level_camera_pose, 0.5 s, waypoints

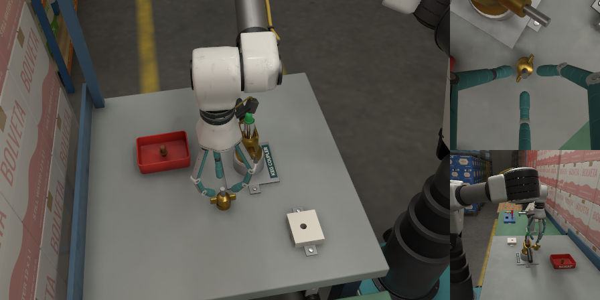R -30 740 542, 0 100 0, 20 0 -98, 39, tips 0 -26 199, 22 13 199, -22 12 199. Camera 814, -3 76 65, 100 3 0
R492685385500600500520500402039t500500500i500500500m500500500

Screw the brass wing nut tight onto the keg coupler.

R492696385500600500520500402039t500501500
